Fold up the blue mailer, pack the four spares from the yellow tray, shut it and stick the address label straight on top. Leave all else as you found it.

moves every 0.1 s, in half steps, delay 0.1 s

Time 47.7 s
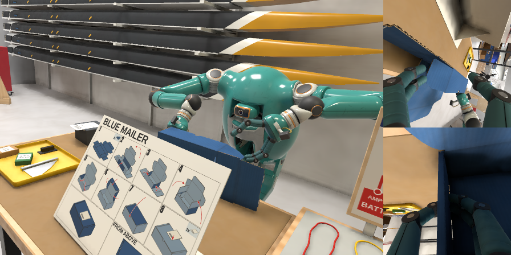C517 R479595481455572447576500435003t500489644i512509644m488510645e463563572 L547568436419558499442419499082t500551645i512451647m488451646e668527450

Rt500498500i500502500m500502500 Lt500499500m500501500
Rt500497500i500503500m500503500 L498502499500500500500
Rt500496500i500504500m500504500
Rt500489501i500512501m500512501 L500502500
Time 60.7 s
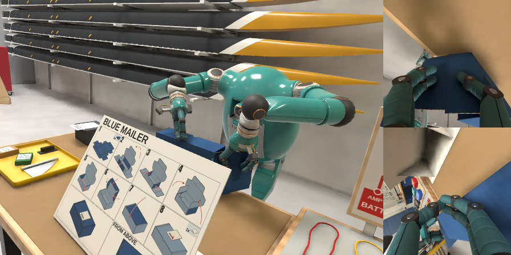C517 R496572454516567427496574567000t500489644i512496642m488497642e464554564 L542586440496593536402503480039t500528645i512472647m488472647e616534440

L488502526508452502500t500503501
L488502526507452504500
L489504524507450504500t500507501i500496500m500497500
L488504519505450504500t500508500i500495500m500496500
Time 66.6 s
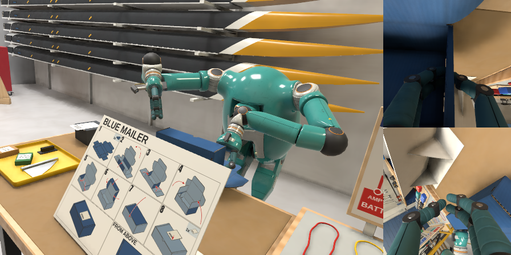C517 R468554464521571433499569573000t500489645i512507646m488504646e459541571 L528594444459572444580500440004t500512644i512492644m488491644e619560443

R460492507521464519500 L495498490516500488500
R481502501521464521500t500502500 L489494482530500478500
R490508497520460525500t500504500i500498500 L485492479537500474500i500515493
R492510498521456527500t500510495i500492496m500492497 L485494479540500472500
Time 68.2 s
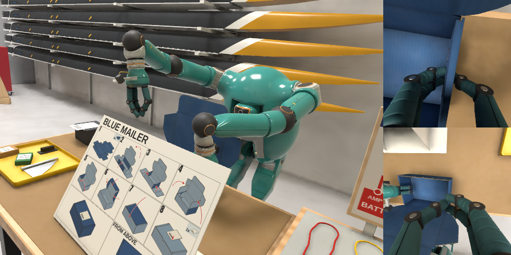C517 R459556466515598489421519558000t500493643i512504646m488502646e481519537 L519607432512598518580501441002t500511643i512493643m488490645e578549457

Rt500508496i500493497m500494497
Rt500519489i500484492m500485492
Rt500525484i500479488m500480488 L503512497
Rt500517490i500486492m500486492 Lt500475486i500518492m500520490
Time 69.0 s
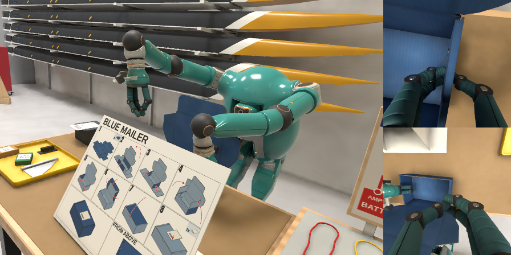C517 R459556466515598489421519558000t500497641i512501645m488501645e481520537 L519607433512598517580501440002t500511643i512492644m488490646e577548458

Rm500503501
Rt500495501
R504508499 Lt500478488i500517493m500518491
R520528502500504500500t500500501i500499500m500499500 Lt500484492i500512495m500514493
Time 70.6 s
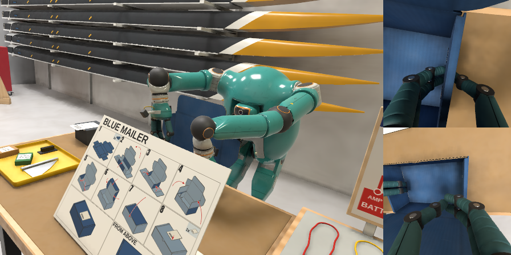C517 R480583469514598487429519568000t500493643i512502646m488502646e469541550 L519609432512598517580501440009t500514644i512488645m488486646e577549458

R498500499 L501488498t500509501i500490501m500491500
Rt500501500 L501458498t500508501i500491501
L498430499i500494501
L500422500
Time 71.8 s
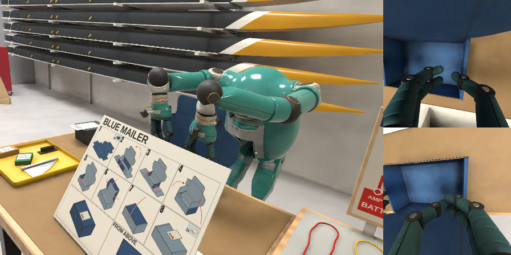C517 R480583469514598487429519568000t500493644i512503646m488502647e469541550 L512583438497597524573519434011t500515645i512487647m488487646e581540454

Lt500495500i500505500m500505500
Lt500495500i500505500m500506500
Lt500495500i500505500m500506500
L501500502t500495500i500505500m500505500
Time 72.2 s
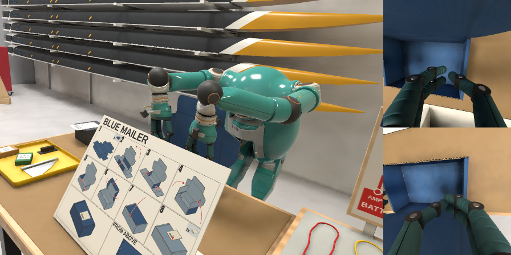C517 R480583469514598487429519568000t500493644i512503646m488502647e469541550 L512583438497597524573519434000t500509645i512492647m488493647e581540454

L501498504t500499499i500502499m500502499
Lt500495498i500504498m500504498
Lt500495498i500505498m500505498
Li500504499
Lt500498500i500502500m500502500
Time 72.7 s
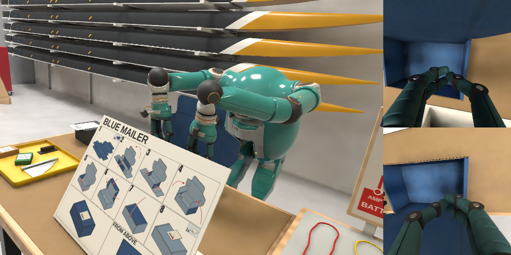C517 R480583469514598487429519568000t500493644i512503646m488502647e469541550 L512583439497597524573519434000t500505645i512496646m488496646e581540454

R500514500 L500516500
R500534500 L500536500
R499548502 L499548502
R498548499 L498548501
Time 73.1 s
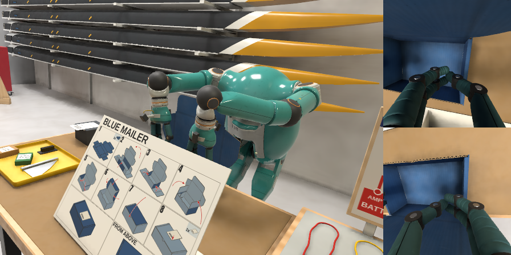C517 R480588469514598487429519568000t500493644i512503646m488502647e469542550 L512588439497597524573519435000t500506645i512496646m488496647e581542454

R498534499 L499534502
R500514500 L500514500
hold
hold
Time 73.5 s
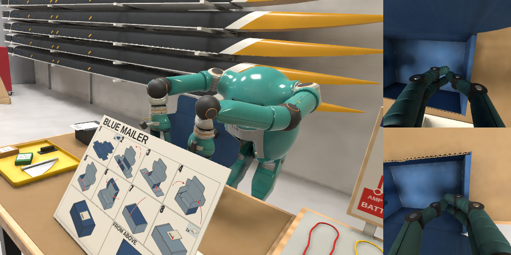C517 R480594469514598487429519568000t500493644i512503646m488502647e469546550 L511593439497597524573519435000t500506645i512496646m488496647e582546454

hold
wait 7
R500510500 L499510502
R501524498 L499524502
R502530499 L499530504
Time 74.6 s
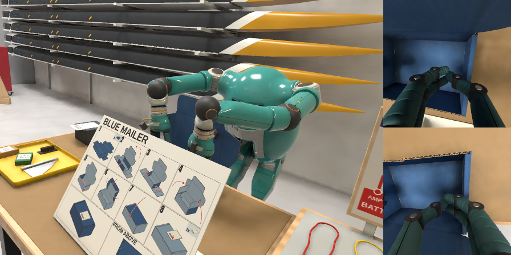C517 R479595469514598487429519568000t500493644i512503646m488502647e469546551 L511595439497597524573519435000t500506645i512496646m488496647e582546454

R502522499 L501522504
R500516500m500499499 L501516502
R500516500 L502516501
R498516499t500502500 L502518501m500502499
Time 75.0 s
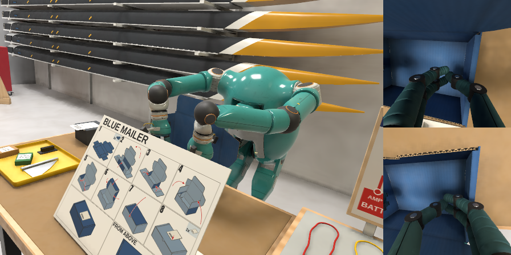C517 R480599469514598487429519568000t500493644i512501646m488501646e470548550 L511598440497597523573518434000t500504645i512496647m488496647e582548455

R498516501 L502518499
R496516501 L502518499
R496518501 L503520497
R495518503
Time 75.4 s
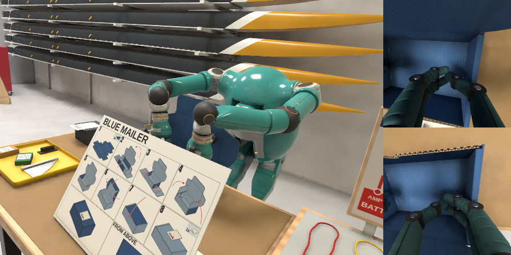C517 R481600468513598487429519568000t500493645i512501646m488501646e470549549 L511599441497597523573518434000t500504645i512495647m488495647e581548455

R495518503 L506520495
R493520502 L506520495
R493520502 L506522495
R493520504
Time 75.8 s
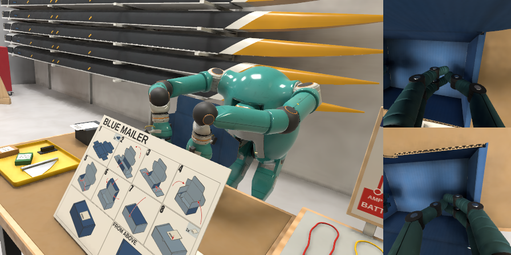C517 R481601468513598487429518568000t500493645i512501646m488501646e471549549 L511599441497597522573517434000t500504645i512495647m488495647e581548455

hold
Rt500503499
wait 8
Rt500502499
hold
hold
hold
hold
hold
hold
hold
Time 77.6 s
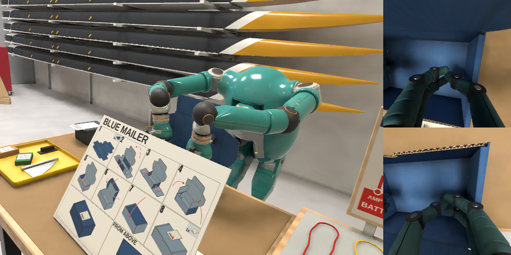C517 R481601468513598487428518567000t500493645i512501646m488501646e471549549 L511599441497598522573517434000t500504645i512495647m488495647e581548455

hold
Rm500501500
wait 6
R490478505t500501499i500501500m500502500 L506496493t500501500i500501499m500501499
R490438505t500493500i500510501m500511501 L505470491t500508501i500494500m500494500
R488410505497506495500t500483501i500521501m500521501 L503444490t500517501i500485500m500485500
R488410511498514491500t500479501i500524500m500524500 L504438495t500519500i500482500m500482500
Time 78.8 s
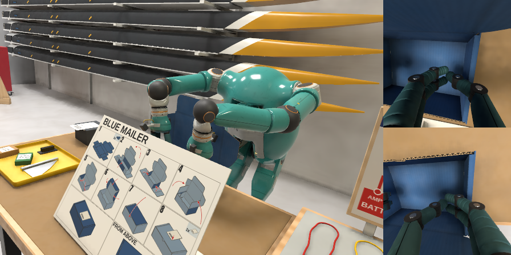C517 R480590469514598487430519569006t500487645i512509647m488510647e469544550 L511593439497597523573518434003t500511646i512490646m488490647e582545454

R473418521499530481500m500518500 L506450493i500486500m500486500
R460424528500544473500t500492500 L507466490i500492500m500492500
R450428533499554468500 L512482487
R450428535499556468500i500502500 L517494484501500498500
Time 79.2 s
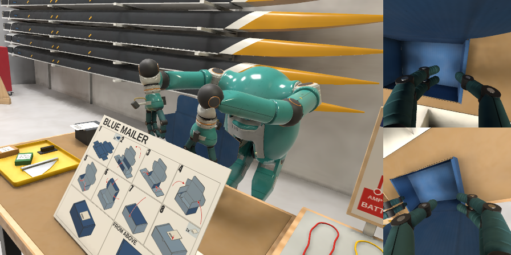C517 R472572474526594479459530586038t500471645i512527646m488527647e464538557 L513584437497597524573519434031t500525645i512477647m488477647e583541453

R454428536502556467500 L517502484
R460428536502554467500 L517504484
R479436533503552463500 L517512486498500499500
R503444530506548458500 L512522489
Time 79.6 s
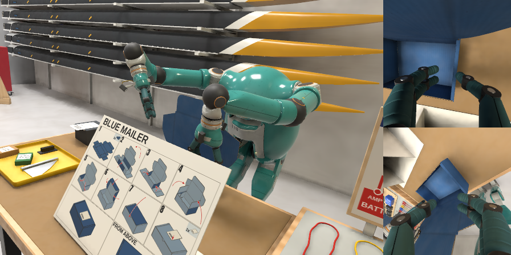C517 R465558481536588468499535594039t500471645i512528646m488528647e461535566 L516585434497597524573518434031t500525645i512476647m488476647e584541452

R527448529509544455500 L506540493
R540450527510542453500 L503556497
R546452527511540451500 L502564499
R548452527511540449500 L502558501t500496500i500504500m500504500
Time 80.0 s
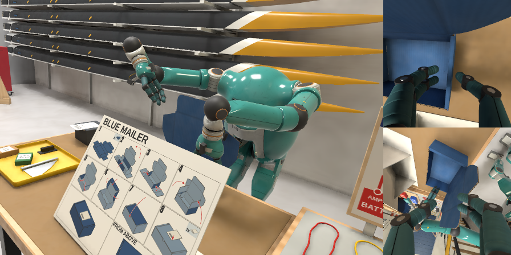C517 R473545487553573456545520587039t500471645i512528646m488528647e457536578 L518596433498597523573517434031t500525645i512476647m488476647e586546451

R548452527511542449500 L500536500500502500500i500505500m500505500
R544456526509538455500 L500514500t500496500i500505500m500505500
R528472517505524470500 Lt500496500i500505500m500505500
Lt500496500i500505500m500505500
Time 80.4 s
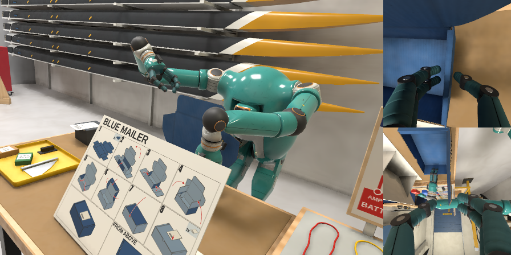C517 R482536492560559445568500573039t500471645i512528646m488528647e456537587 L518600433498597523573517434023t500521645i512481647m488481647e586549452

Lt500496500i500505500m500505500
Lt500496500i500505500m500505500
Lt500496500i500505500m500505500
Lt500496500i500505500m500505500
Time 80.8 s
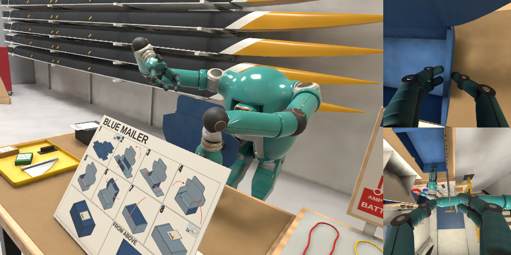C517 R482535492560557444569498572039t500471645i512528646m488528647e455537589 L518600433498597523573517434012t500516645i512486647m488486647e586549452

Lt500501500i500505500m500505500
Li500505500m500506500
Lt500496498i500503498m500503498
Lt500486494i500507496m500507496
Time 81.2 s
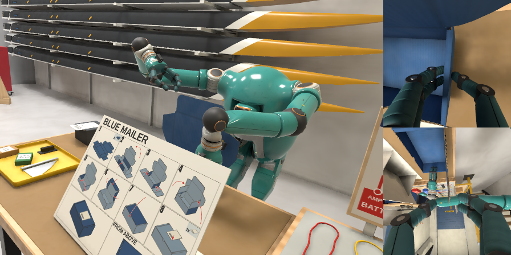C517 R482535492560557444569498572039t500471645i512528646m488528647e455537589 L518600433498597523573517434008t500516645i512491647m488491647e586549452

Lt500478491i500512494m500512494
Lt500479490i500514493m500514493
R504502499 Lt500481491
R524516497494500505500 Lm500515493
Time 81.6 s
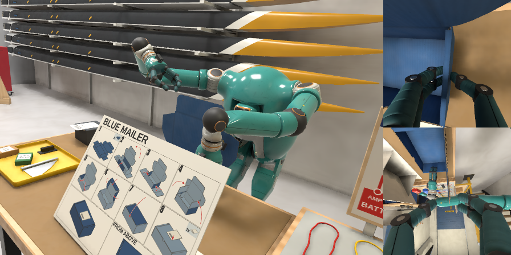C517 R483535492560557444569498572039t500471645i512528646m488528647e455537589 L518600433498597523573517434004t500512644i512491646m488491646e586549452

R544530492491500510500
R544532484
R537530474498500501500
R535534469
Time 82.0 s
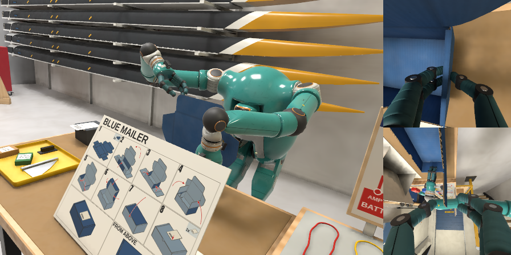C517 R490541489558558442569504572039t500471645i512528646m488528647e455539590 L518600433498597523573517434004t500512644i512491646m488491646e586549452

R532532470t500504500i500496500m500496500
R518518482t500505500m500495500
R506506493i500496500m500495500
Rt500505500i500496500m500495500
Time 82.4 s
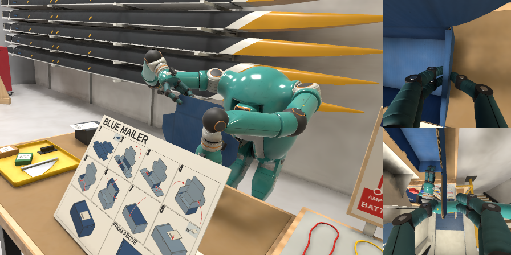C517 R496546484558557442569504572032t500475645i512525646m488524647e456542586 L518600433498597523573517434004t500512644i512491646m488491646e586549452

Rt500505500i500496500m500495500
Rt500505500i500496500m500495500
Rt500505500i500496500m500495500
Rt500505500i500496500m500495500
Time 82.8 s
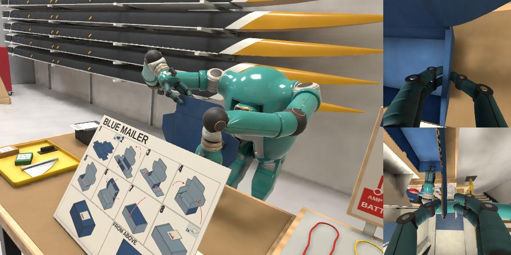C517 R496546484558557442569504572021t500481645i512520646m488518647e456543585 L518600433498597523573517434004t500512644i512491646m488491646e586549452

Rt500505500i500496500m500495500
Rt500505500i500496500m500495500
Rt500505500i500496500m500495500
Rt500505500i500496500m500495500
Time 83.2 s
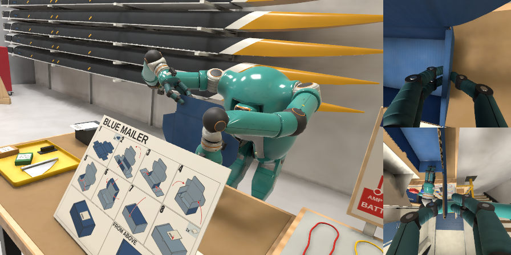C517 R495546484558557442569504572010t500487645i512515646m488512647e456543586 L518600433498597523573517434004t500512644i512491646m488491646e586549452

Rt500505500i500496500m500495500
Rt500505500i500496500m500495500
Rt500505500i500496500m500495500
Rt500500499i500496500m500499500
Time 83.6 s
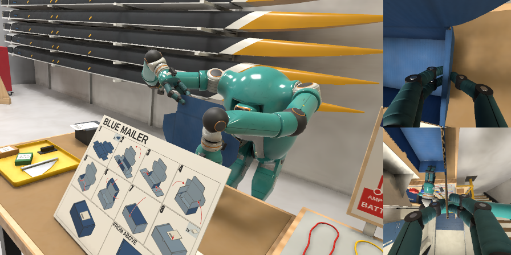C517 R495546484558557442569504572002t500491646i512512646m488509647e456543586 L518600433498597523573517434004t500512644i512491646m488491646e586549452

Rt500499499i500496500
Ri500495500
Ri500495500
Rt500508497i500496498m500493497
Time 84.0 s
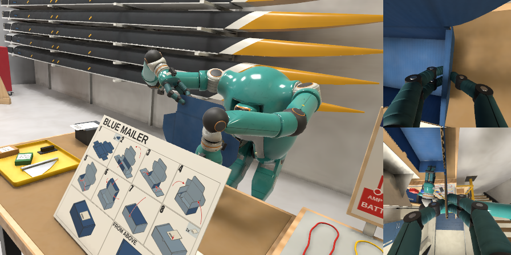C517 R495546484558557442569504572001t500489646i512507647m488508647e456543586 L518600433498597523573517434004t500512644i512491646m488491646e586549452

Rt500516492i500491495m500487494
Rt500522488i500487492m500483492
Rt500520489
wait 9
R501500502502500499500
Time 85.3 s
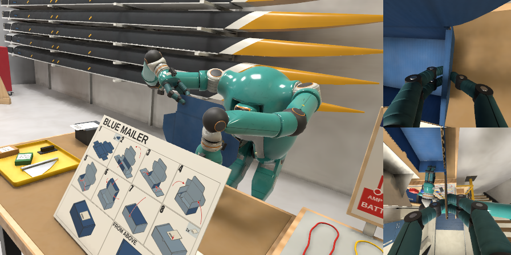C517 R496546484558557442569504572000t500492645i512506646m488506646e456543585 L518600433498597523573517434004t500512644i512491646m488491646e586549452

R512504514514500488500
R525510528526500476500
R529518534531500472500
R531526536534500471500i500489495m500482491
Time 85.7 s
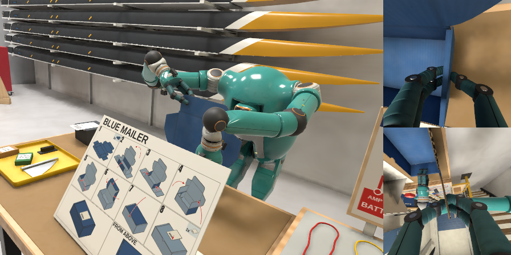C517 R500547488566556450568483572000t500492644i512505645m488509647e456543586 L518600433498597523573517434004t500512644i512491646m488491646e586549452

R531536536536500471500i500490495m500480489
R527546535536500469500t500517491m500477489
R522554530536500469500m500474487
R518560524538500472500t500516491i500488494m500476490
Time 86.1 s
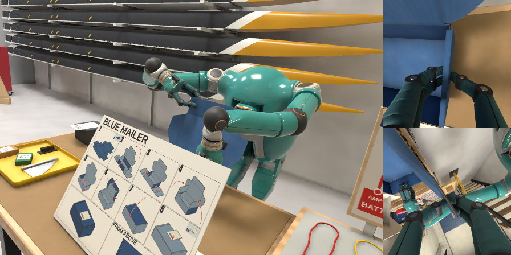C517 R507551495577550461561456566000t500495643i512505645m488514648e456546588 L518600433497597523573518434004t500512644i512491646m488491646e586548452

R511560518538500472500
R510558516536500471500
R509554513536500471500t500516491i500486493m500479491
R508550509534500471500
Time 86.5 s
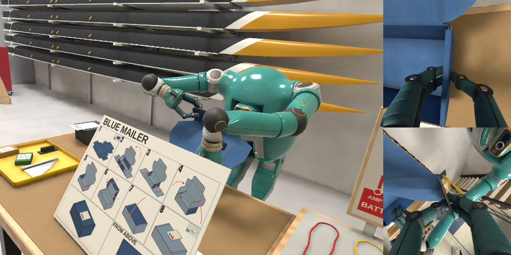C517 R511562500588540473548429552000t500495643i512506645m488512648e457553588 L518600433498597523573517434004t500512644i512491646m488491646e587549452

R504550507533500472500
R503542505528502477500t500513493i500489495m500484494
R493506494505502497500t500504498i500496498m500495498
R482470482481500521500t500499500i500501500m500501500
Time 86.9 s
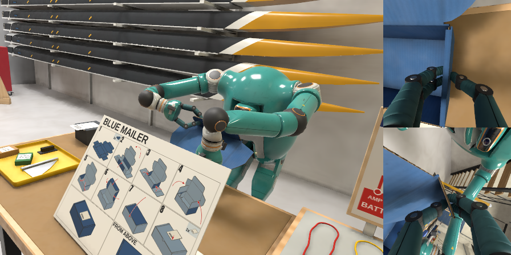C517 R512569501593528479535414537000t500494644i512507646m488512648e459560587 L518600433498597523573517434004t500512644i512491646m488491646e587549452

R476450476467500532500t500498500i500502500m500502500
R475448474467500532500t500497500i500502500m500503500
R472452469474500525500t500496500i500502499m500504500
R469456465480500519500t500487501i500511500m500511499
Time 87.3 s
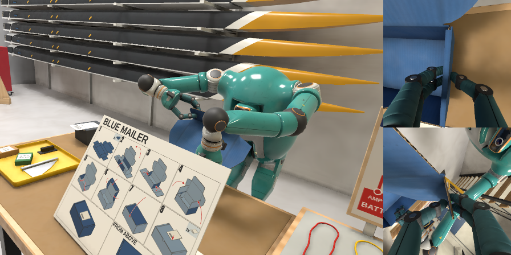C517 R507559496586542472550432553004t500492644i512511646m488515648e458553585 L518600433498597523573517434004t500512644i512491646m488491646e586549452

R467460463486502512500t500481501i500518500m500514499
R462460466491502508500i500515501m500511499
R438456492
R417454519497498503500t500500501i500499500m500498499 Lt500486494i500511495m500512495
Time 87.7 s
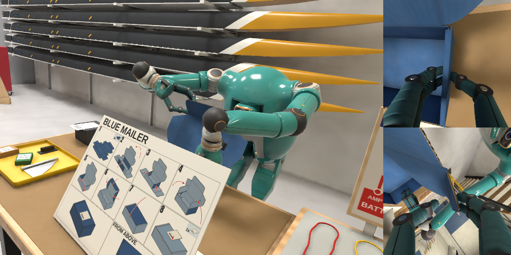C517 R499550489583546468556441558035t500474645i512526647m488527647e458547579 L518600433498597523573517434004t500512644i512491646m488491646e586549452

R421466520490490514500m500496500 Lt500495498i500504498m500504498
R438486506482482524500 Lt500501500i500499500m500499500
R454504492478476533500t500501500i500499500m500498500 Lt500502500i500498500m500498500
R465514485473470540500 Lt500503500i500497500m500497500
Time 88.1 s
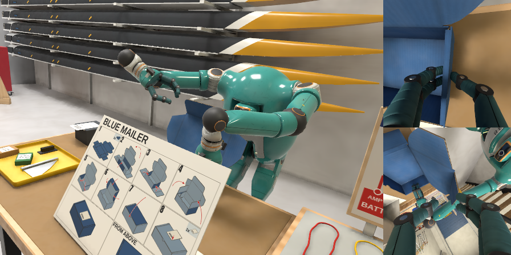C517 R482545492578555471556457571032t500475646i512524647m488524647e458540575 L518600433498597523573517434008t500514645i512489646m488489647e586549452

R469518484470468543500 Lt500504500i500496500m500496500
R469520484468468543500 L500494500t500512500i500488500m500487500
R469520484468468543500 L500466500t500509500m500489500
R470518483468468543500 L501438498500502500500
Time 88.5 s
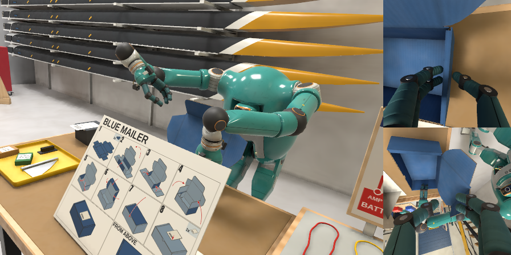C517 R475549489566570475547488588031t500475646i512524647m488524647e459537569 L518599433498597523573517434022t500522645i512482646m488482647e586548452

R470518483468468543500 L506430493497512503500
R469520484468468543500 L510436486496526507500
R473522486471468541500 L520446475492542512500t500500501m500499500
R477526485475466541500 L524452468489552515500
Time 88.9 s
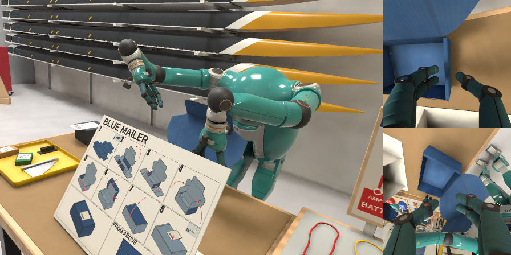C517 R467554485546584471519523595031t500475646i512524647m488524647e460534568 L520583430496598520558518421031t500525645i512476646m488477647e589540449

R484532485482460540500 L529456467488558517500
R490534484487456538500 L527456466488558517500
R498540485492452535500 L527456466488558517500
R505544485497450537500 L526458468488554517500
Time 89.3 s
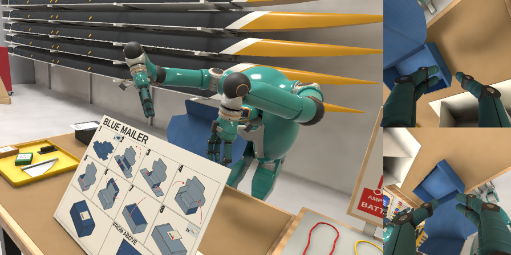C517 R464561483532591473484533593031t500475646i512524647m488524647e460535567 L525575423491599514523516404031t500525646i512476646m488476647e595537446

R508546486502450536500 L517474480493534510500
R511546485502450536500
R508548486500450535500 L498500499500502500500
R508544488501454532500
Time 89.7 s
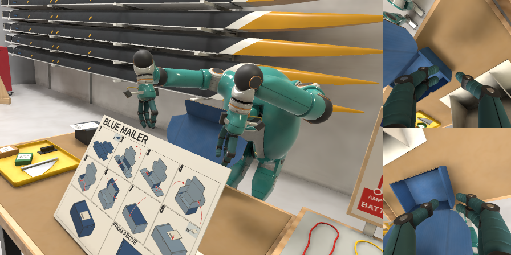C517 R466572479512598483439521576031t500475646i512524647m488524647e463536560 L528570419487598512501512401031t500525646i512476646m488476647e600534444

R504528493502472520500
R503510497500490508500
R500500500
R498500501500500500500
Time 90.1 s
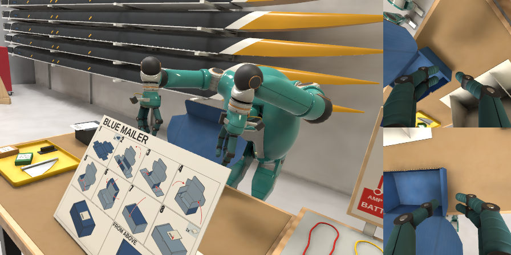C517 R466576478505599485428514568031t500475646i512524647m488524647e464537559 L528570419487598512501512401031t500525646i512476646m488476647e600534444

hold
hold
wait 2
R502498501
hold
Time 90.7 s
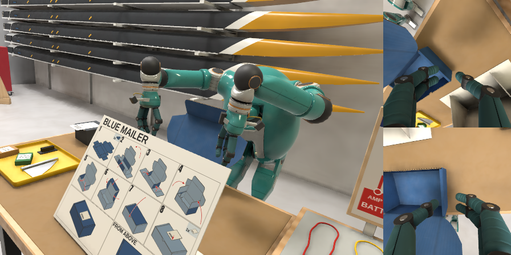C517 R466576478505599485428514568031t500475646i512524647m488524647e464537559 L528570419487598512501512401031t500525646i512476646m488476647e599534444

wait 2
Rt500497501i500502501m500502501
Rt500485504i500514504m500514504
Rt500467504i500527503m500527503
Rt500460500i500541500m500541500
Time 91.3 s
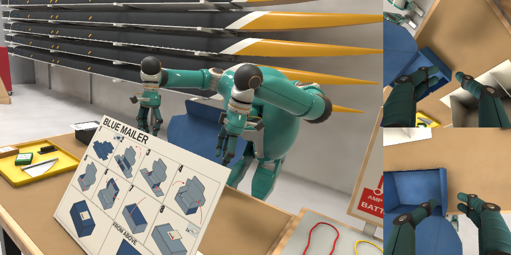C517 R466576478505599485428514568047t500467648i512532649m488532649e464537559 L528570419487598512501512401031t500525646i512476646m488476647e599534444

Rt500465496i500537496m500538496
Rt500480496i500525496m500525496
Rt500489497
hold
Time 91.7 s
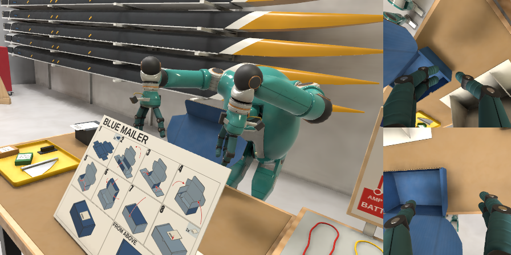C517 R466576478505599485428514568126t500428646i512572647m488572647e464537559 L528570419487598512501512401031t500525646i512476646m488476647e599534444

hold
R483486537498522512500t500508500i500491500m500492500 L540494491497532503500t500502500i500498500m500498500
R465470575497544524500t500512500i500488500m500488500 L579486480491564508500
R458462590496550528500t500511500i500489500m500489500 L598482479491576510500e592488478
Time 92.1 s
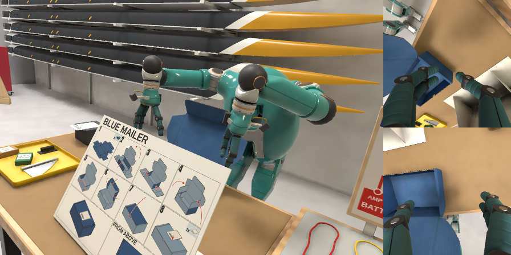C517 R463574484497599485435510575122t500429646i512569647m488569647e462536562 L533570418488599512485510402033t500526646i512476646m488475647e602534443

R461464588496548526500t500509499i500490499m500490499 L596482485491576508500e592480486
R461468588497544522500t500507500i500489500m500490500 L596486493492572506500e596482493
R464470592500540521500t500506500i500489500m500489500 L598490507494566505500e597486498
R469472595499532516500t500506500i500488500m500489500 L598492521496560501500
